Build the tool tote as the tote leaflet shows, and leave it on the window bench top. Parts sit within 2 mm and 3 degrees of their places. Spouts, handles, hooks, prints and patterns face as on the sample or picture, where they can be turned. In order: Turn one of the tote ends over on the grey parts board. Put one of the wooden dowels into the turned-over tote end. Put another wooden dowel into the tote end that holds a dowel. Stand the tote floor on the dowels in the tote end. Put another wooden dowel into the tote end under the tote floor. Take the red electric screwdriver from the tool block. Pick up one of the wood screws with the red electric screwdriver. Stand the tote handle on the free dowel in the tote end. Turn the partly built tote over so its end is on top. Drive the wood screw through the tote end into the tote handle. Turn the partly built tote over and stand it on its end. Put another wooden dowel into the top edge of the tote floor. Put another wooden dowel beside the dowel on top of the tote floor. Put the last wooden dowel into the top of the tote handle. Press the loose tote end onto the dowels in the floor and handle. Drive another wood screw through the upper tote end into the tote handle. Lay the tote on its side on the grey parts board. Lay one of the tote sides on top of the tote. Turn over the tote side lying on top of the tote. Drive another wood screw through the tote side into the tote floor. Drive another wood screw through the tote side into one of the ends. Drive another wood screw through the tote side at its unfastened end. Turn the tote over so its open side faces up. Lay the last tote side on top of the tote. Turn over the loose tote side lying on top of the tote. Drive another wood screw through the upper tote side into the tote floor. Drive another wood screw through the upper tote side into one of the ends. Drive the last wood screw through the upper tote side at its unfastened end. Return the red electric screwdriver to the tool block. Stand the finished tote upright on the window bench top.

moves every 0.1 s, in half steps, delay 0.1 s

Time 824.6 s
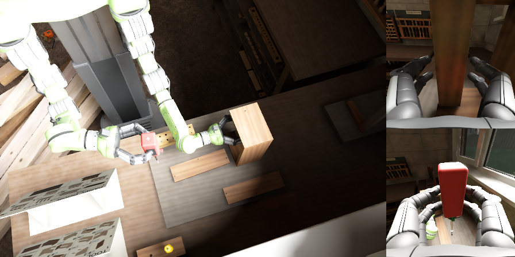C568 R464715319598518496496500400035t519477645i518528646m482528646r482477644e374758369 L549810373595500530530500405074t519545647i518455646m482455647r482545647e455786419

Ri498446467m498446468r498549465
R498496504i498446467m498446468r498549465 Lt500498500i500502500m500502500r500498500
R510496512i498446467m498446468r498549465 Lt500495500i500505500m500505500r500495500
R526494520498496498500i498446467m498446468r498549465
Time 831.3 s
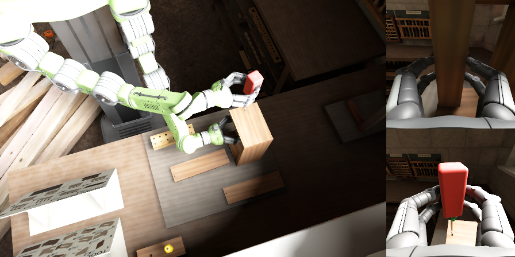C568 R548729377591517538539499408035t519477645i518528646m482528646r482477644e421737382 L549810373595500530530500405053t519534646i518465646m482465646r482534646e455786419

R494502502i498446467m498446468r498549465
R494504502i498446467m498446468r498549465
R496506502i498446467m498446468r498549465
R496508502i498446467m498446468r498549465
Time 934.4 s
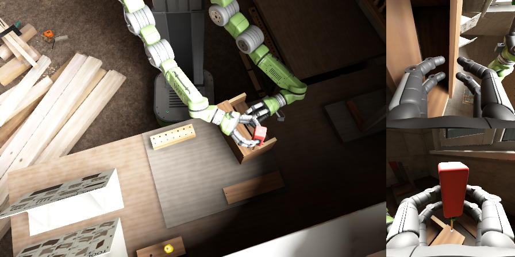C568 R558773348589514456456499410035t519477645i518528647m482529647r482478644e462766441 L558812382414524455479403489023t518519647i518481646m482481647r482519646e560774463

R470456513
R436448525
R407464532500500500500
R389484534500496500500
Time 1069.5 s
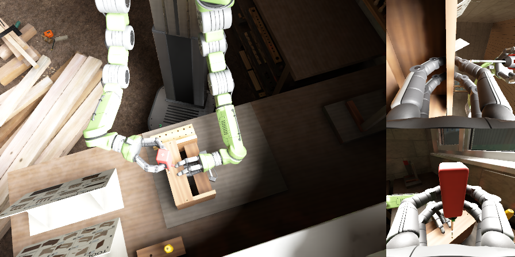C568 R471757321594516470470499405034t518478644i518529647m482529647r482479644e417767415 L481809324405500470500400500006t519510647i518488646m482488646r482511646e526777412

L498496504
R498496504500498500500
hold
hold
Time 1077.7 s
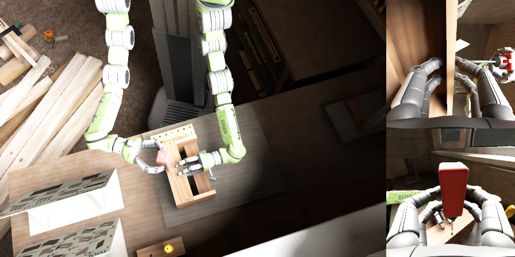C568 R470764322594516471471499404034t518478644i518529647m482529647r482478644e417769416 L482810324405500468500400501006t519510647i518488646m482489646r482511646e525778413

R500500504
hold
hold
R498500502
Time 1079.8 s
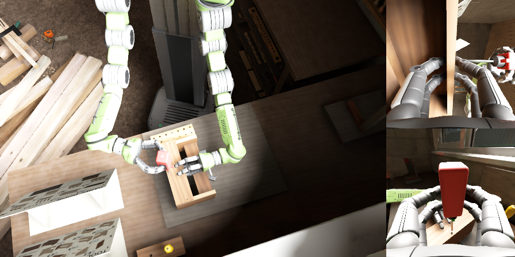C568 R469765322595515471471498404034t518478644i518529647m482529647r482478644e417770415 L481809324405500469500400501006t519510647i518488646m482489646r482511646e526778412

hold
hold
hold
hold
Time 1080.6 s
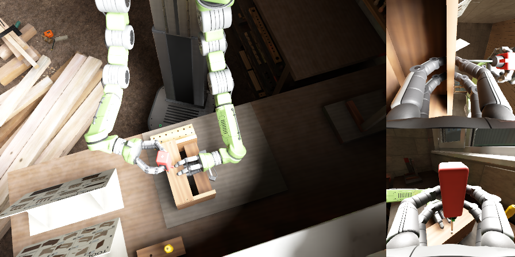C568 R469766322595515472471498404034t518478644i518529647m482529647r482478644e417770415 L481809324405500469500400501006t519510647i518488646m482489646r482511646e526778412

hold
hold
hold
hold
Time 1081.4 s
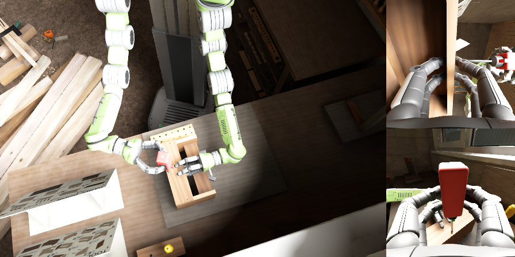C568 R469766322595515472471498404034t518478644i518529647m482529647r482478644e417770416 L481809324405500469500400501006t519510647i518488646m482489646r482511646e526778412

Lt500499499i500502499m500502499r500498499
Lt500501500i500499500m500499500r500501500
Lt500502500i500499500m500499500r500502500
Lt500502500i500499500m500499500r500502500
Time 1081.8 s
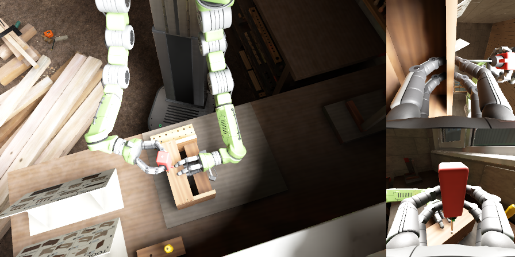C568 R469766322595515472472498404034t518478644i518529647m482529647r482478644e417770416 L481809324405500469500400501009t519511647i518486647m482487647r482512647e526778412

Lt500503500i500499500m500498500r500502500
Lt500507500i500494500m500494500r500506500
Lt500506500i500493499m500493499
Li500496500m500496500
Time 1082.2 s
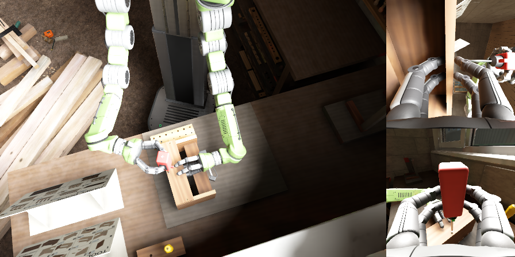C568 R469766322595515472472498404034t518478644i518529647m482529647r482478644e417770416 L481809324405500469500400501015t519515647i518484647m482484647r482514647e526778412

Li500499500m500499500
R500514504 Li500501500m500501500
R498518506
R498524506
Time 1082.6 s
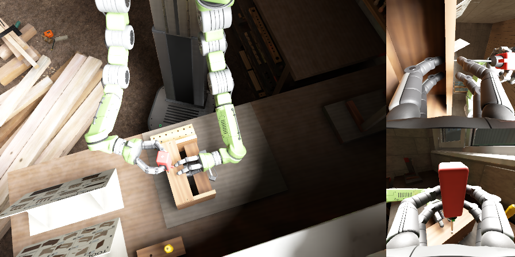C568 R469766322595515472472498404034t518478644i518529647m482529647r482478644e417770416 L481809324405500469500400501024t519519647i518480647m482480647r482518647e526778412

R500534504
R500540504
R500540502
hold
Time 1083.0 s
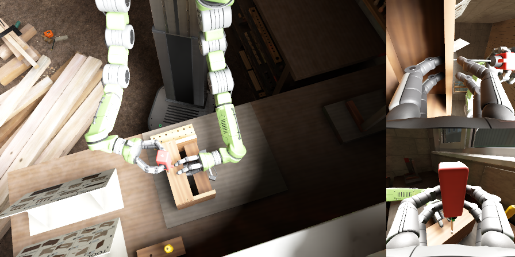C568 R469766323595514471472497404034t518478644i518529647m482529647r482478644e417770416 L481809325405500469500400501023t519519647i518480647m482481646r482519647e526778412

hold
hold
hold
hold
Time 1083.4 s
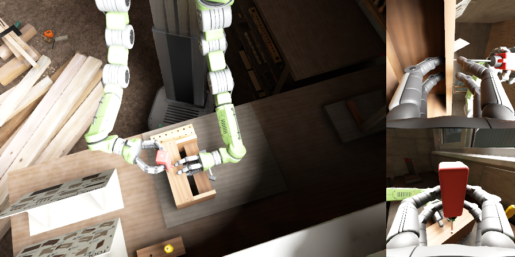C568 R469767323595514471472497404034t518478644i518529647m482529647r482478644e416770416 L481809325405500469500400501023t519519647i518480647m482481646r482519647e526778412

hold
hold
L500500498
hold
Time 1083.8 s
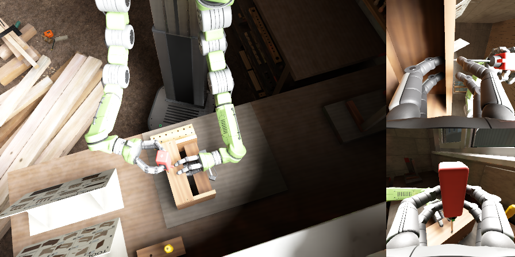C568 R469767323595514472472497404034t518478644i518529647m482529647r482478644e416770416 L481809325405500469500400501023t519519647i518480647m482481646r482519647e526778412

L500502496
L502502494
hold
hold
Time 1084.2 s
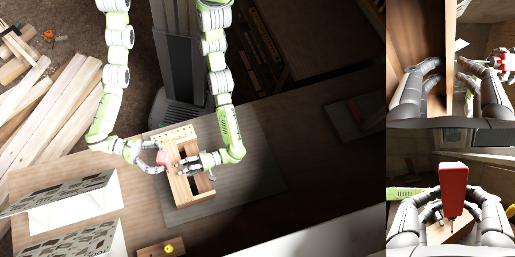C568 R469767323595514472472497404034t518478644i518529647m482529647r482478644e416770416 L481809324405500469500400501023t519519647i518480647m482481646r482519647e526778411

hold
hold
hold
hold
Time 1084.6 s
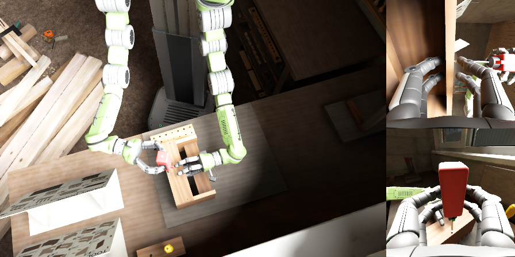C568 R469768323595514472472497404034t518478644i518529647m482529647r482478644e416770416 L482809324405500469500400501023t519519647i518480647m482481646r482519647e526778411

hold
hold
hold
hold
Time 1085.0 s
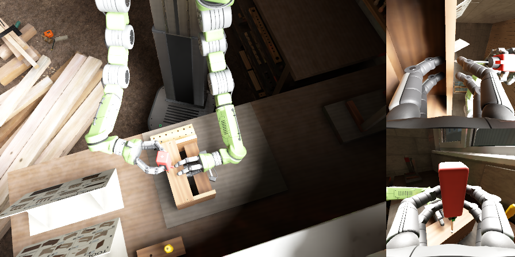C568 R469768323595514472472497404034t518478644i518529647m482529647r482478644e416770416 L482809324405500469500400501023t519519647i518480647m482481646r482519647e526778411

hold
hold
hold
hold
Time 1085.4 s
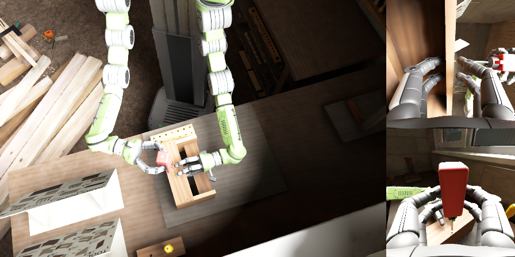C568 R469768323595514472472497404034t518478644i518529647m482529647r482478644e416770416 L482809324405500469500400501023t519519647i518480647m482481646r482519647e526778411

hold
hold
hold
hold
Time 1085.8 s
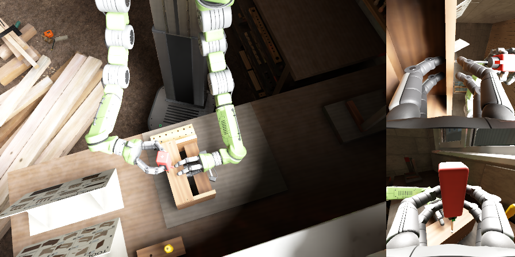C568 R469768323595514472472497404034t518478644i518529647m482529647r482478644e416771416 L482809324405500469500400501023t519519647i518480647m482481646r482519647e526778411

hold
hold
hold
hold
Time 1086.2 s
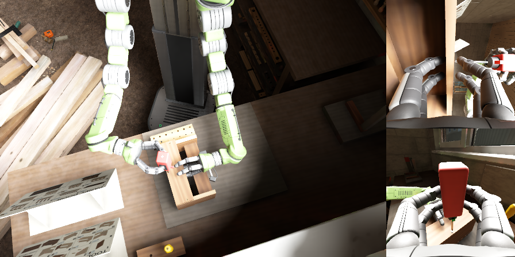C568 R469768323595514472472497404034t518478644i518529647m482529647r482478644e416771416 L482809324405500469500400501023t519519647i518480647m482481646r482519647e526778411

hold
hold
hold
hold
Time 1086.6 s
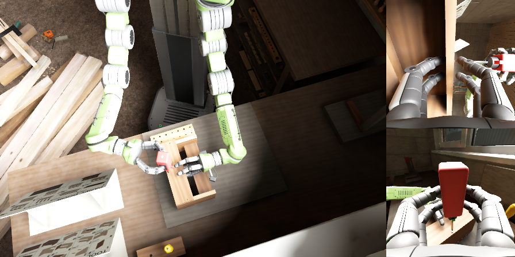C568 R469768323595514472472497404034t518478644i518529647m482529647r482478644e416771416 L482809324405500469500400501023t519519647i518480647m482481646r482519647e526778411

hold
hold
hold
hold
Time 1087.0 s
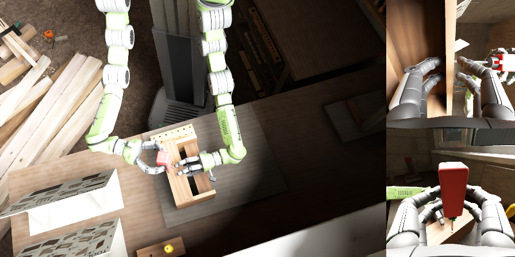C568 R469768323595514472472497404034t518478644i518529647m482529647r482478644e416771416 L482809324405500469500400501023t519519647i518480647m482481646r482519647e526778411

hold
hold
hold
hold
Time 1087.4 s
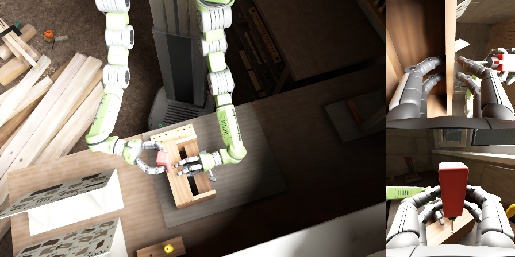C568 R469768323595515472472497404034t518478644i518529647m482529647r482478644e416771416 L482809324405500469500400501023t519519647i518480647m482481646r482519647e526778411

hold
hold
R500524504
R500530504
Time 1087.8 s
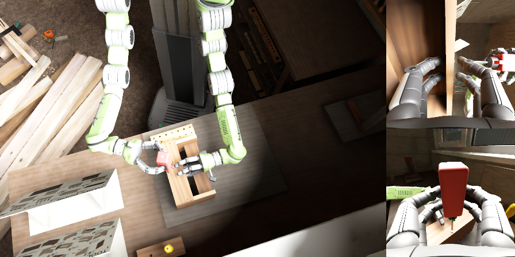C568 R469768323595515472472498404034t518478644i518529647m482529647r482478644e417771416 L482809324405500469500400501023t519519647i518480647m482481646r482519647e526778411

R500536502
R500538502
R500540502
R502542502
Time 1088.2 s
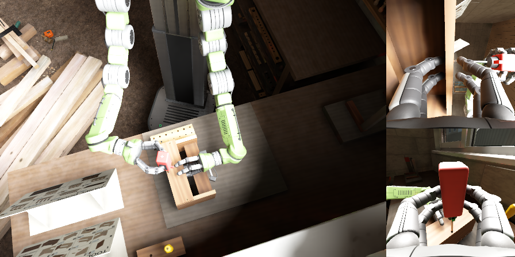C568 R469769323595514472472497404034t518478644i518529647m482529647r482478644e416771416 L482809324405500469500400501023t519519647i518480647m482481646r482519647e526778411

R502544500
R502544500 L500502498
hold
R502544502
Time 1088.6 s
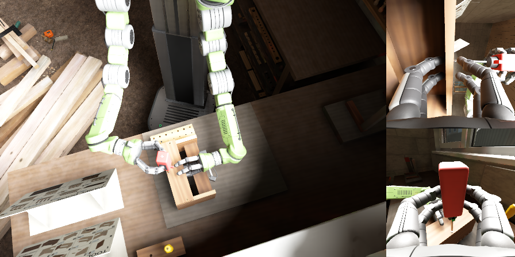C568 R469769323595513472472497404034t518478644i518529647m482529647r482478644e416771416 L482809324405500469500400501023t519519647i518480647m482481646r482519647e526778411

hold
R502544500
R502544500
hold
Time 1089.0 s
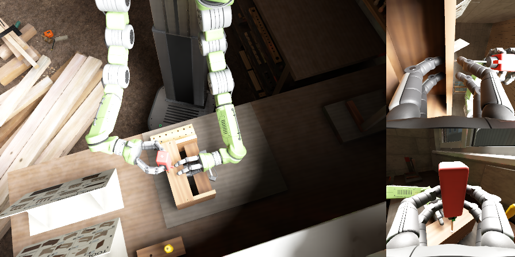C568 R469769323595513472472496404034t518478644i518529647m482529647r482478644e416771416 L482809324405500469500400501023t519519647i518480647m482481646r482519647e526778411

hold
hold
R502544500
hold
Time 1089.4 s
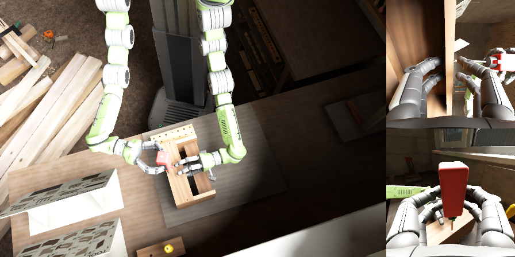C568 R469769323595514472472497404034t518478644i518529647m482529647r482478644e416771416 L482809324405500469500400501023t519519647i518480647m482481646r482519647e526778411

R502544502
hold
hold
hold
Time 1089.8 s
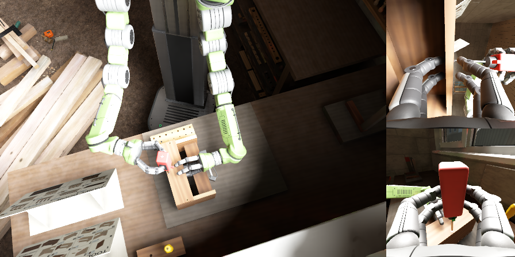C568 R469770323595514472472496404034t518478644i518529647m482529647r482478644e416771416 L482809324405500469500400501023t519519647i518480647m482481646r482519647e526778411

R502544500
hold
hold
hold
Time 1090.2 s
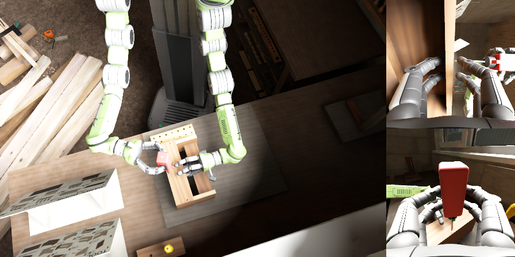C568 R469770323595514472472496404034t518478644i518529647m482529647r482478644e416771416 L482809324405500469500400501023t519519647i518480647m482481646r482519647e526778411

R502544502
hold
hold
R502544500
hold
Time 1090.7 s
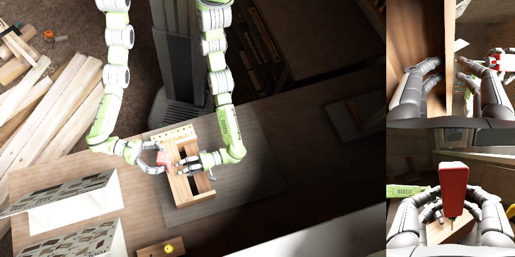C568 R469770323595513472473496404034t518478644i518529647m482529647r482478644e416771416 L482809324405500469500400501023t519519647i518480647m482481646r482519647e526778411

R502546500
hold
hold
R502544500
hold
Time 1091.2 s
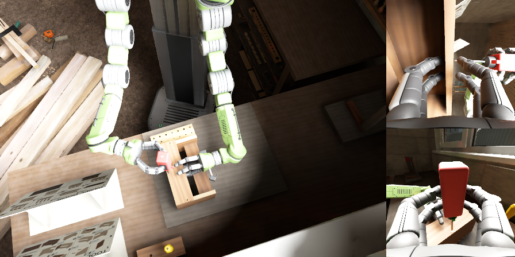C568 R469770323595513472473496404034t518478644i518529647m482529647r482478644e416771416 L482809324405500469500400501023t519519647i518480647m482481646r482519647e526778411

hold
R502536500e504516512 L502500498502500492500e500490504
R502524500e502510508 L508498502506500484500e500486510
R502502502e502510510 L520496508508502478500e502482518
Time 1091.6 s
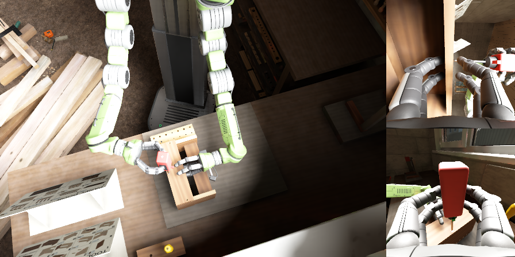C568 R469770323595514472473497404034t518478644i518529647m482529647r482478644e416771416 L482809324405503469496400500023t519519647i518480647m482481646r482519647e526777411

R500476508 L532496513508502474500
R494450528504502500500 L540494517508500478500
R483430554 L544492521504500484500
R473432584500496500500 L536494521502502490500
